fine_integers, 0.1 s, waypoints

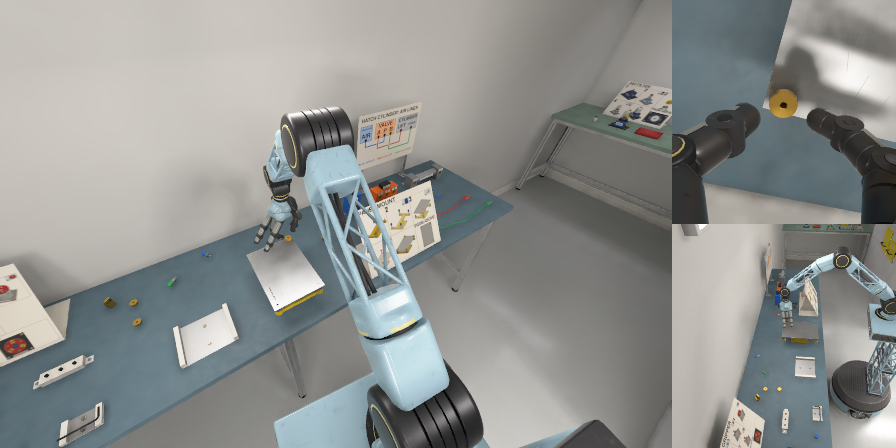R 834 36 150, 0 1 -100, -38 92 1, 38, tips 0 -32 176, 30 122 160, 0 29 178, -30 125 157. Base. Camera 17 170 928, 68 -30 -68, -40 -92 0
83429,3598,15007,6117,-30788,-124,3810,0,-3190,17596,3034,12183,15957,0,2949,17837,-3034,12501,15668,0,0,0

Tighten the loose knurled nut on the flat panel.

83447,3605,13487,5925,-30877,-120,3884,0,-3226,17602,3034,12529,15613,0,2955,17831,-3034,12572,15654,-10,1,1
